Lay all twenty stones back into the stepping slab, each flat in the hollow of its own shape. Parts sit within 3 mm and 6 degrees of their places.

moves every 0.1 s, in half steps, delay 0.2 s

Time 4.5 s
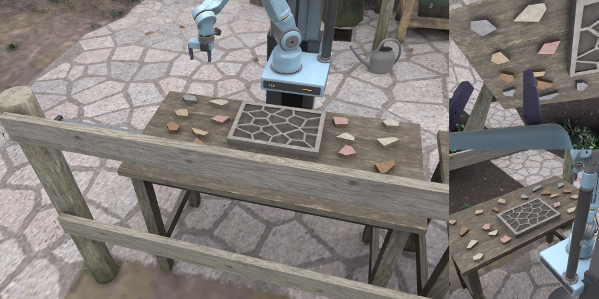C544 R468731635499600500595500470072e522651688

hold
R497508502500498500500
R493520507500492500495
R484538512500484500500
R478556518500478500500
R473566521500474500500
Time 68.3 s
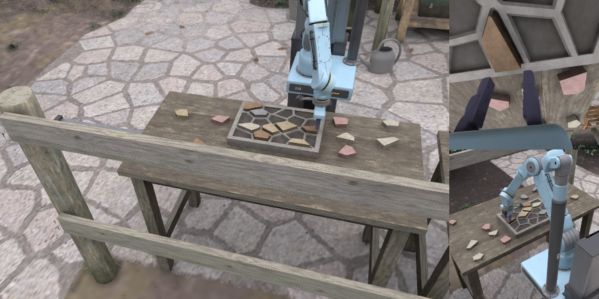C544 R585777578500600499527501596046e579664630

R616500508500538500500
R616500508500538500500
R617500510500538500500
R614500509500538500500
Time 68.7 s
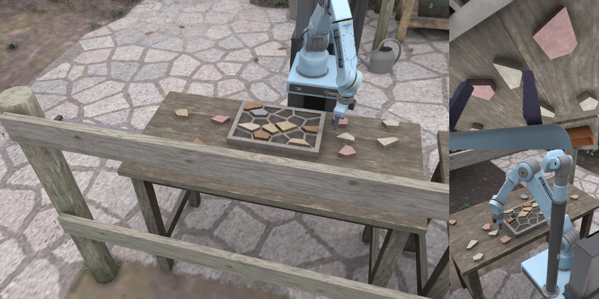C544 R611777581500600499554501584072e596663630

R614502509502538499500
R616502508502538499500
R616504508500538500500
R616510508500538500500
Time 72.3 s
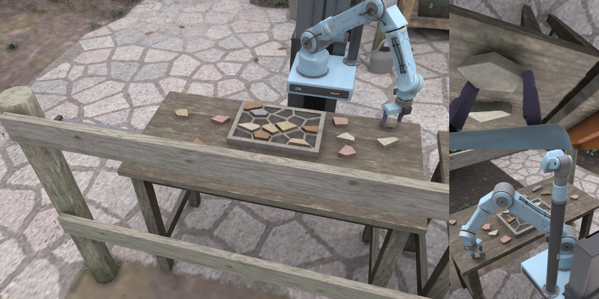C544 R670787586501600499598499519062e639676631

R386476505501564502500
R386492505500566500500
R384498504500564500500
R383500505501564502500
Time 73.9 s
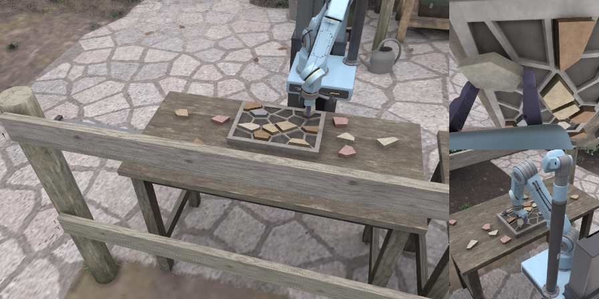C544 R570776589500600500483500401062e601663631

R387500507500562500500e457530465
R387500504500562500500
R387500504500562500500
R388500506500562500500
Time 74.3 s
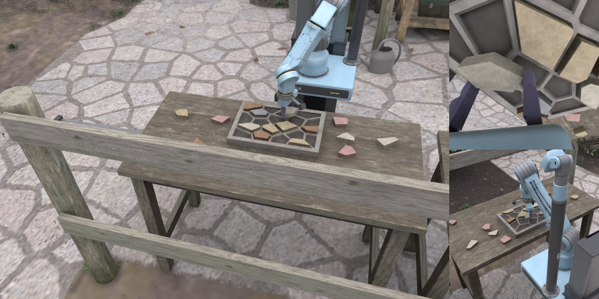C544 R548776590500600500443500418062e591668623

R397500505498558501500
R422500504499544503500
R452500502500526500500
R479498501500512500500
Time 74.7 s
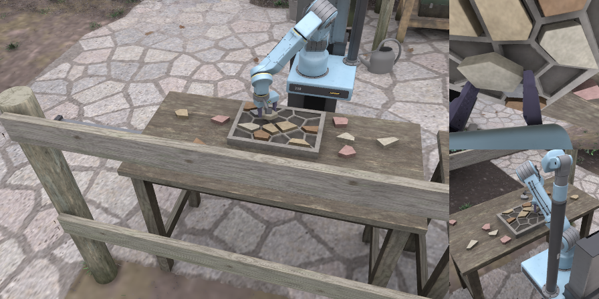C544 R520776591500600500409500459062e580677616

R494498501
R502500499
hold
hold
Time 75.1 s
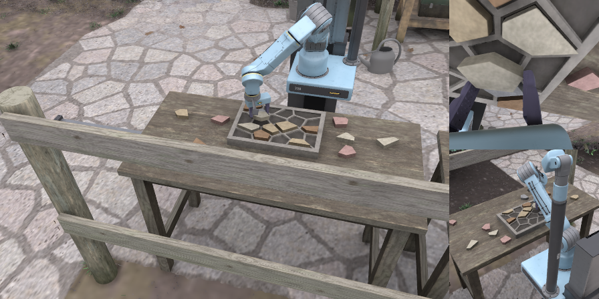C544 R513776591500600500405500470062e576680615

hold
R500512500497500499500
R500524500494500499500
R500528500
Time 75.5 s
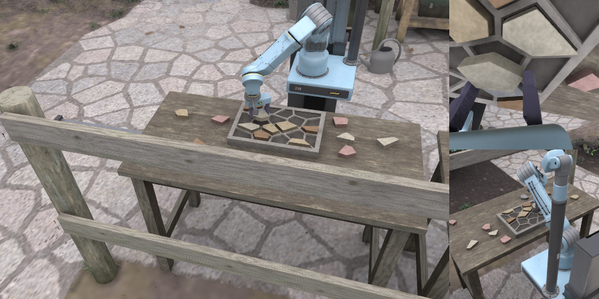C544 R513776591500600500405500470062e576680615

R500526500
R500522500
R501516502
hold
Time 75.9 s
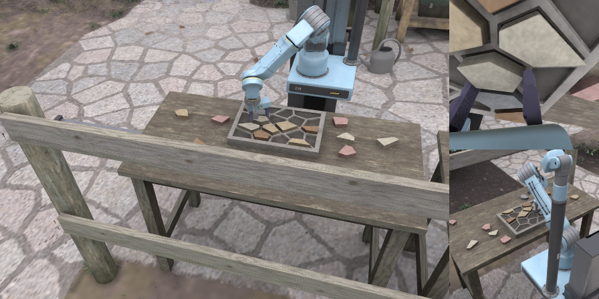C544 R513783591500600498405499470062e574682613

R500502500
hold
hold
R500502500500500500510
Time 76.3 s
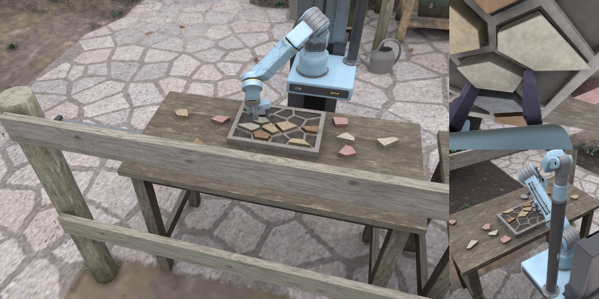C544 R514784591500600498405500470062e574683613

R500502500500500500503
hold
hold
hold
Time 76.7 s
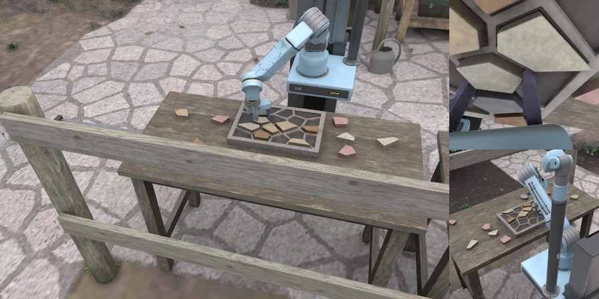C544 R514784591500600498405500470066e574684613

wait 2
R499476498
R501456494
R519460481496500500500
R541476460492500498489
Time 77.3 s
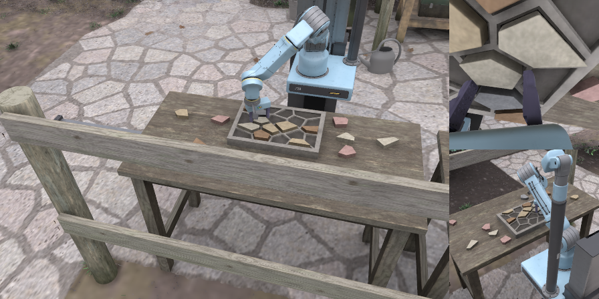C544 R513783591500600498405500470065e574683613

R566490440489500497500
R581498426488502496500
R592500417485502495500
R590500418485500495500
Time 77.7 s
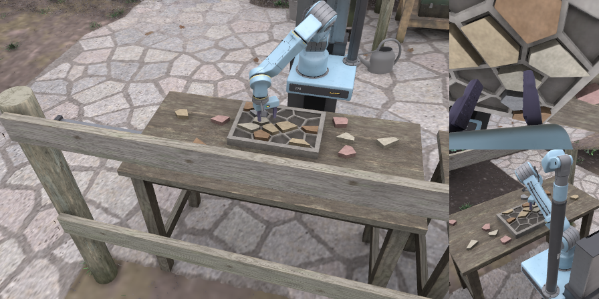C544 R522776583501600493405499470058e581678615

R592500417485500495500
R592500417486500497500
R590500418485500498500
R592500417483500496500
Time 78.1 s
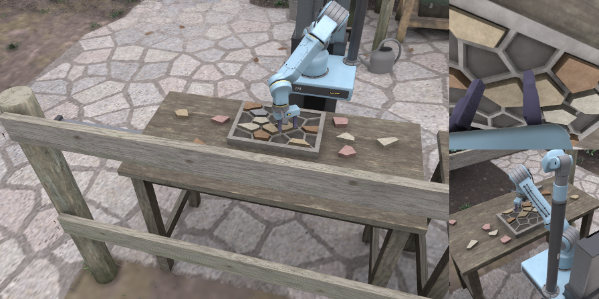C544 R545776563505598481404500471054e592679614

R592500417485500495500
R592500417485500495500
R589500419485500495500
R589498419483500496500
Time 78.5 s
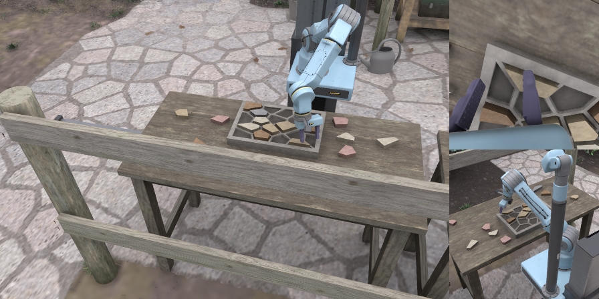C544 R565776545508595470404499472054e602682612

R589500419483500496500
R590498418485500495500e544538484
R592500417485500495500
R592500417483500496500
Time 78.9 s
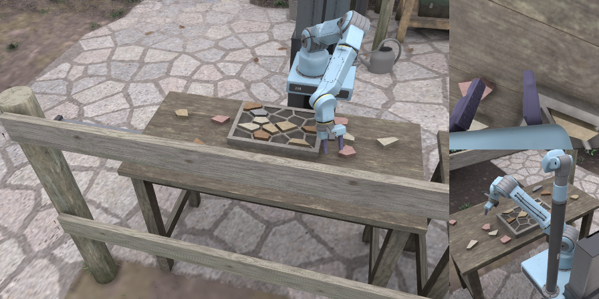C544 R585776527512591460404500472054e611687609

R589498419483500496500
R589500419483500496500
R589504419485500495500
R587510417485500495500
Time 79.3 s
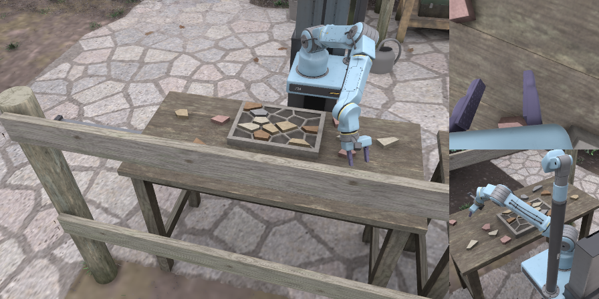C544 R606776509515585450404500472054e621697605

R585526421486498497500
R574540430486498497500
R549540453489500497500
R522528475
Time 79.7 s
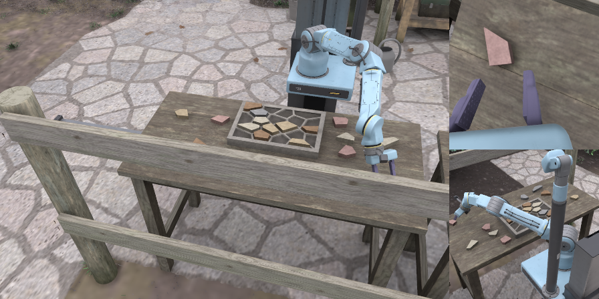C544 R626779492518579442404501472054e626714600

R507512489
hold
hold
hold
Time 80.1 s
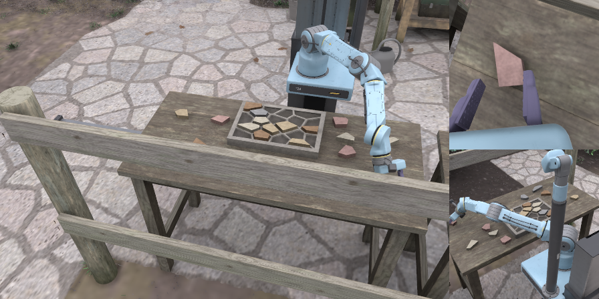C544 R631785487518577439404500472054e626726597

hold
hold
hold
R498500501
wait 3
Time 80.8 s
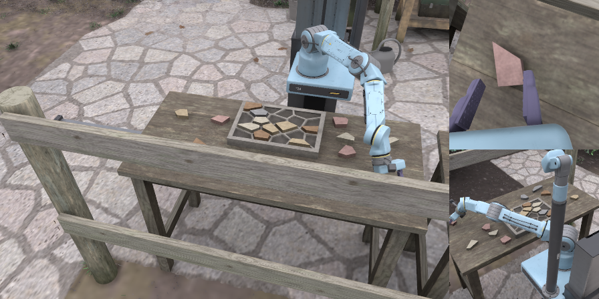C544 R631784487518577439404500472054e626726597

R500514500497500499500
R500530500
R500530500
R503520501500500500460
R504510502500500500460
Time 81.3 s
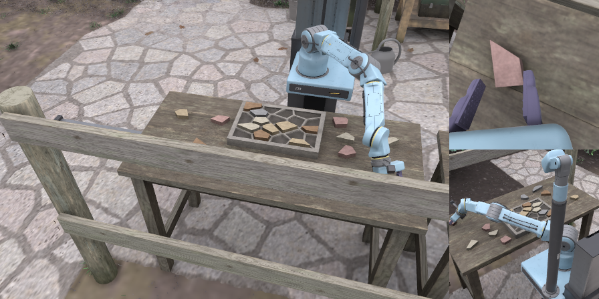C544 R631788487518576438404500472054e626727597

R503504501500500500460
R503498501500500500460
R502498499500498500490
R500498500500498500490
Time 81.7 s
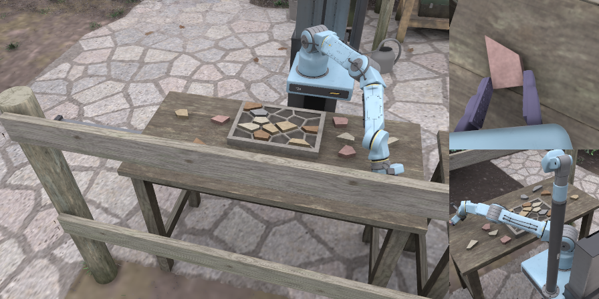C544 R631791487518576438404500472041e626728597

R498500501500500500490
hold
hold
hold
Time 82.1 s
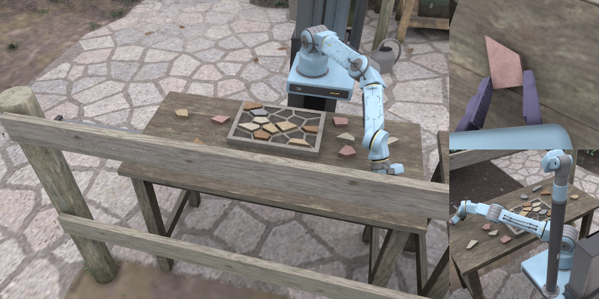C544 R631790487519576438404500471040e626728597

R490476514500504500500
R476452529500506500500
R461434550500510500500e517400532
R446436564500514500500e514390541
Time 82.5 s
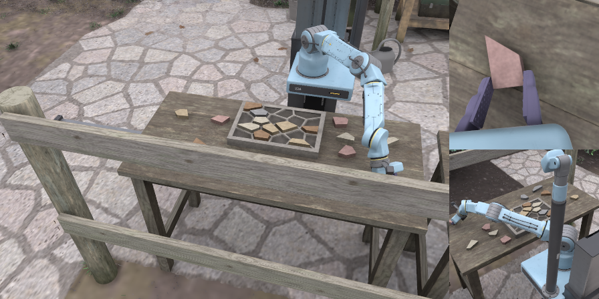C544 R630787489517576438404500473040e627725597

R438448579500516500500e502390546
R430474588503518501500
R425492591503520501500
R424498594500520500500
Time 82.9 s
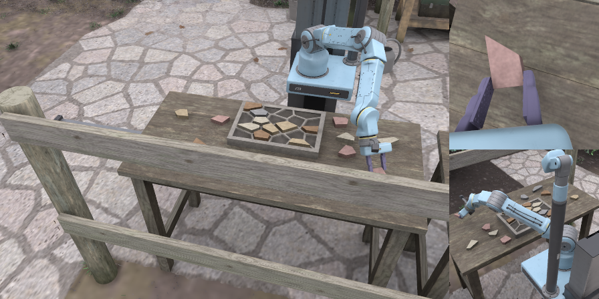C544 R618775504511576436401500483040e629702606

R423500595500520500500e479436534
R423502595503520501500e501456532
R428502592503518501500
R424500594501520502500
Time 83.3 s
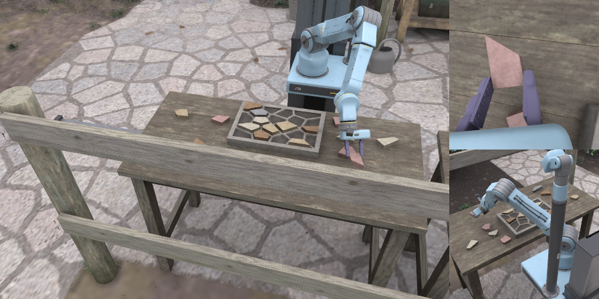C544 R601775524502576435400500498040e623685614

R423498593500520500500
R425500591500520500500
R425500591500520500500
R427500590501518502500
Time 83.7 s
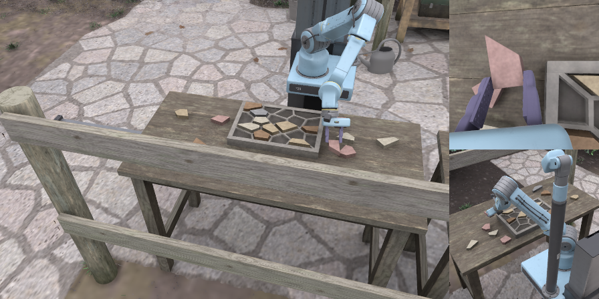C544 R587775542493577436401500510040e626679620

R441500572501514502500
R461500548500512500500
R479500527
hold
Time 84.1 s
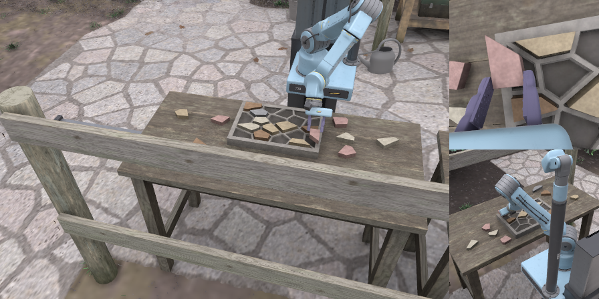C544 R571775561485577438403500523040e625676622

R498500501
hold
hold
R500508500
R500522500499500498500
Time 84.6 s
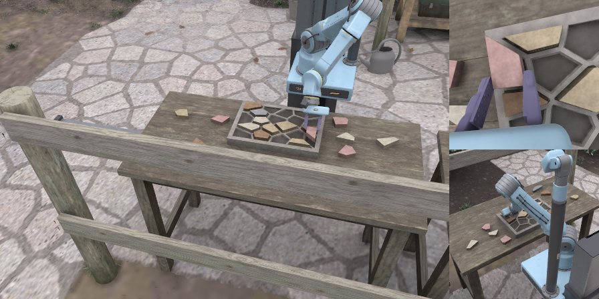C544 R568775564483577438403500526040e624676622

R500532500
R500532500
R500524500
R500518500
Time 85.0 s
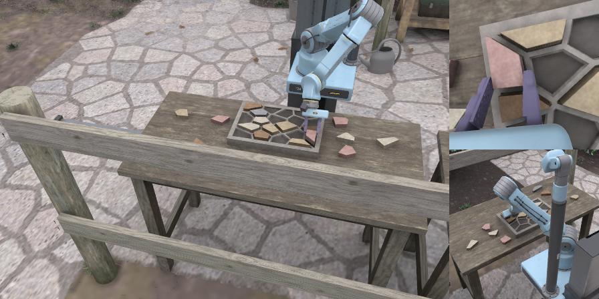C544 R568779564484577438403501526040e625679619

R500510500
hold
R500500500500502500500
hold
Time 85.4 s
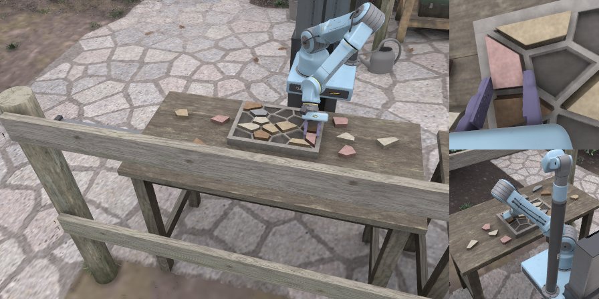C544 R569783564484576438403501526040e626684616

R500500500500500500510
R500502500500500500503
hold
R500500500
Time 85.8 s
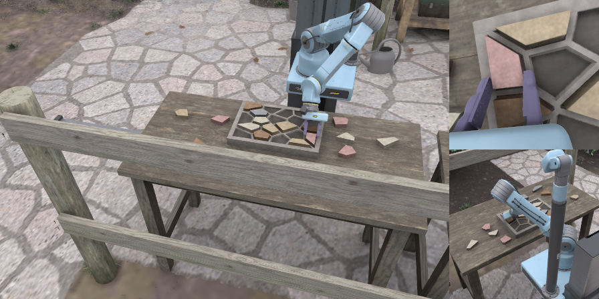C544 R569783564484576438404501527046e627684616

hold
hold
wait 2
R500476500
R499450498502496503500
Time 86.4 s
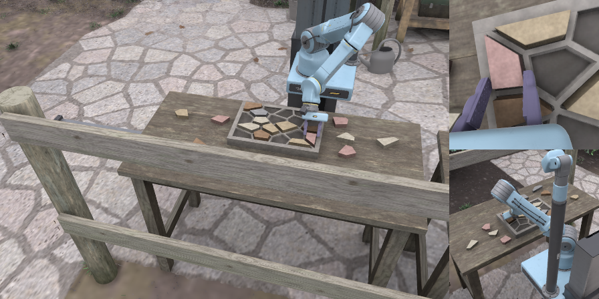C544 R569783564483576438404501527043e627684616

R504434500506482513500
R514436496514468522528
R524460492521450534500
R527488490525436543500
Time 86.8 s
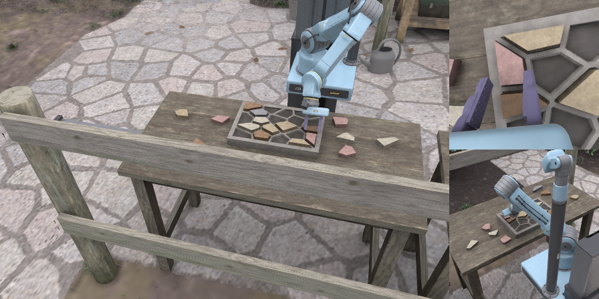C544 R568776564483577438403498524043e625675623

R530500488527428547500
R531500490527426544500
R530502491528426541500e508498505
R531504490527424540500e510502501
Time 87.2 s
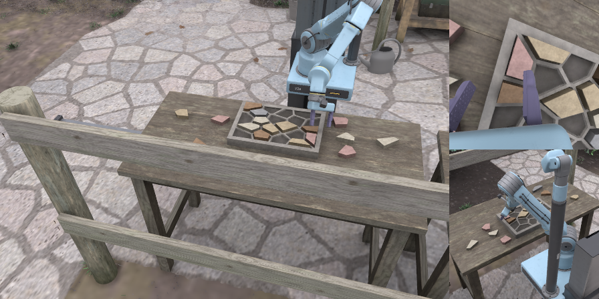C544 R575769562486582445410466473071e626671628

R532502492525422536500e507502500
R530502491524422535500
R530502491523422533500
R531502490525420532500
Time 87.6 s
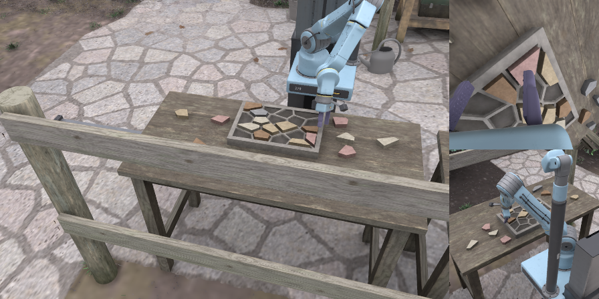C544 R581770561488588453448454428071e627670629

R532502492523418530500
R532502492524416527500
R530500491522418524500
R531502490522416524500
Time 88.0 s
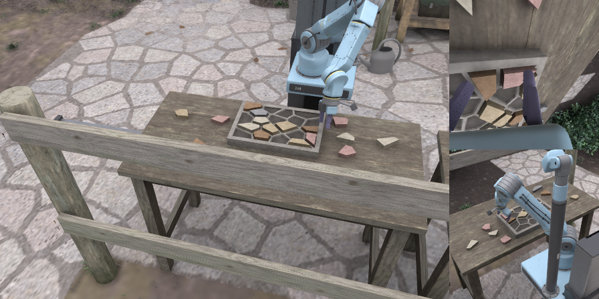C544 R589770558491593464521466408071e628671629

R532502492520414521500
R531502493521416518500e489504493
R530500491519414516500e489504490
R532502492518412514500e484504489
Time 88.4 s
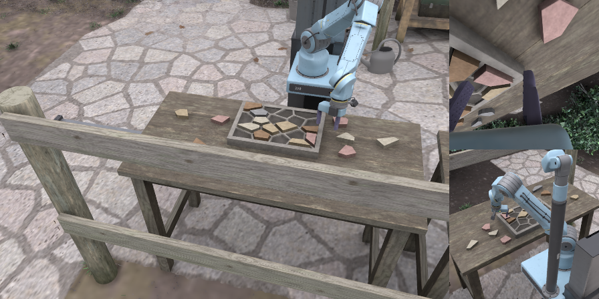C544 R596770557493596474577488437071e625671627

R530502491518412510500
R530504491518412510500
R530516491516414507500
R532532492517412504500
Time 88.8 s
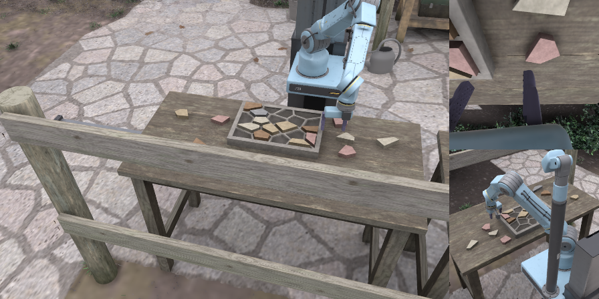C544 R602770555496599485600504500071e622672625

R530552491515414502500
R529562494513418499500e485540460
R523552495509438499500e490534469
R515536498506460499500e492522479
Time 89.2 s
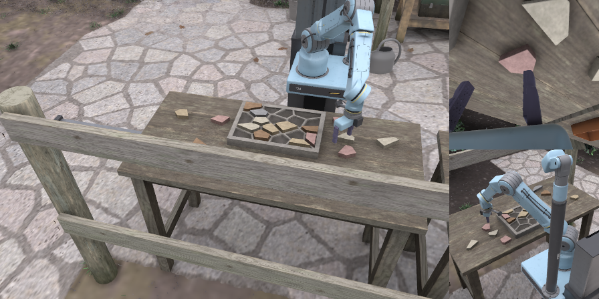C544 R609777553498600495578504563071e616677619

R506516499502480499500
hold
hold
hold
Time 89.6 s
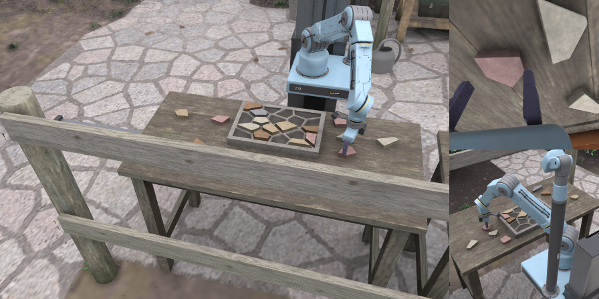C544 R613785552500600500552500585071e615682613

R500516500
R501532502499502498500
R499534503
R498522501500500500460
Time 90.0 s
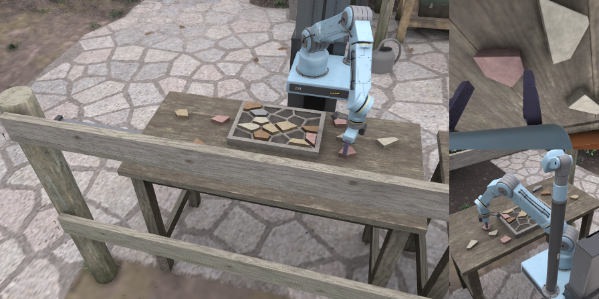C544 R613787552500600500552500585071e615683613

R499510498500500500460
R498504497500500500460
R499500498500500500460
R499500498500500500490
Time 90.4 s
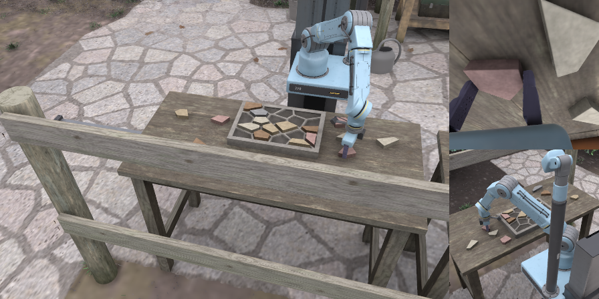C544 R613792552500600500552500585064e614685611

R499500498500500500490
R500500500500500500490
hold
hold
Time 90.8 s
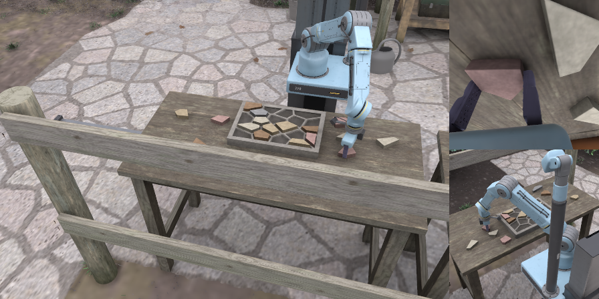C544 R612792552500600500552500585058e614686611

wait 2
R487480506500504500500
R471458514500508500500
R444438523500516500500
R423430531500522500500
R407440537500524500500
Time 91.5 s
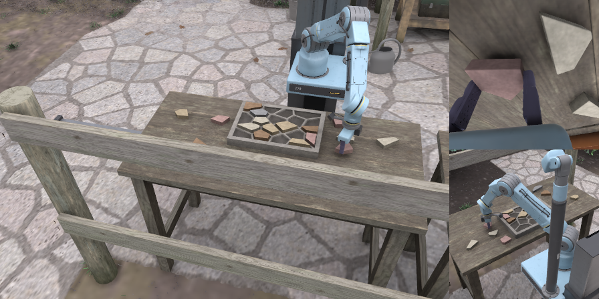C544 R609788553501600500555500584058e612682613

R405460540501524502500e461464529
R405484540503526501500e465478519
R405496540500526500500e460486511
R405504540500526500500
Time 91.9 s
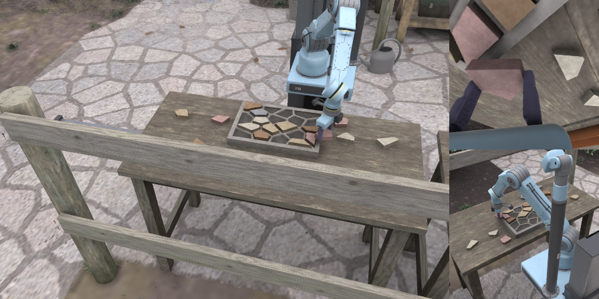C544 R588775562500600500571500571058e603672620

R415506537500522500500
R437506527500516500500
R461502517501510502500
R485500507501506502500
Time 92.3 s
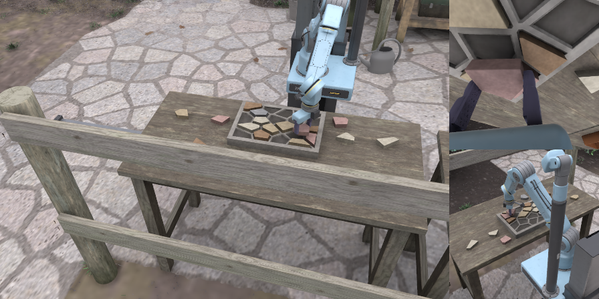C544 R568776570501600500582500557058e594669622

R497500502
hold
hold
R499512498498500501500
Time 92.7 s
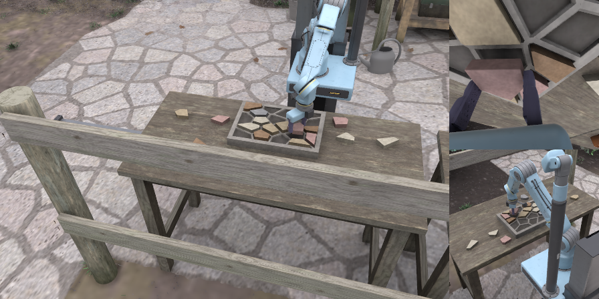C544 R565776571500600500584500554058e592669623

R499524498497500499500
R500530500
R500528500
R500520500
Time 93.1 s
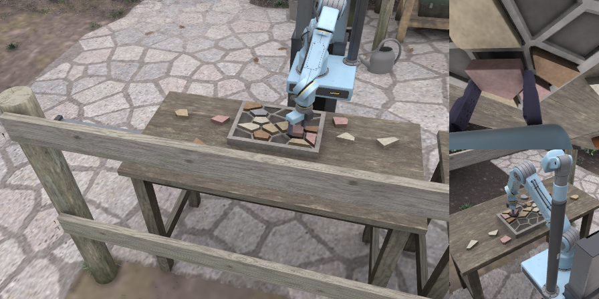C544 R565780571501600499584500554058e591670621

R500514500
R501508502
hold
hold
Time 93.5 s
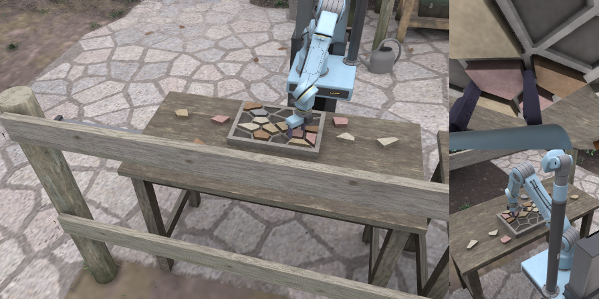C544 R565784571501600499584500554058e590673619

R500502500500500500510
R500502500500500500503
hold
hold
hold
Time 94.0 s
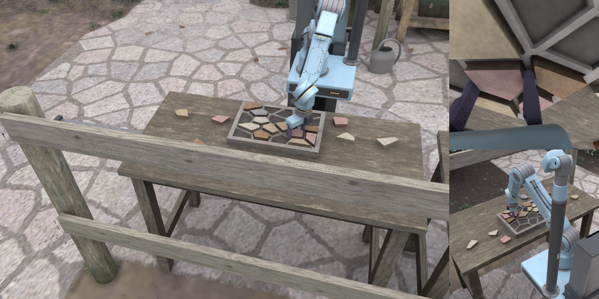C544 R565784571501600499584500554061e590673619

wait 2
R502478499
R507460500500498500500
R525464499500490500500
R548482494500482500497
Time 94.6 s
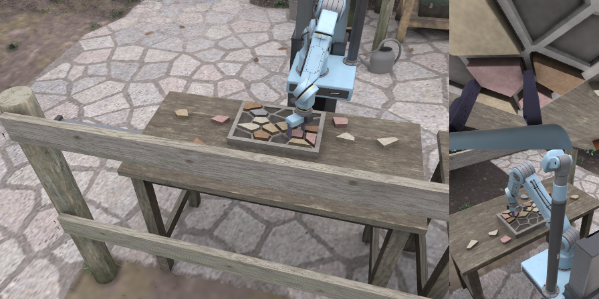C544 R565781571501600499584500554061e590672620

R578494489501470502500e542494507
R601498489500460500500e553496505
R614500486500456500500
R615500485500456500500
